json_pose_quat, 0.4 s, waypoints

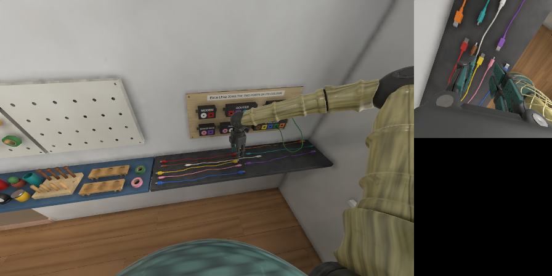R 690 -270 831, 3 -12 -99, -98 -22 0, 40. Base. Camera 134 -12 1433, 76 -10 -65, -13 -99 0
{"arm": {"position": [0.690, -0.270, 0.831], "rotation": [0.039, 0.779, -0.624, 0.048], "gripper": 0.040}, "base": [0.000, 0.000, 0.000]}

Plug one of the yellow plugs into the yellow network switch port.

{"arm": {"position": [0.688, -0.243, 0.773], "rotation": [0.045, 0.715, -0.696, 0.047]}}
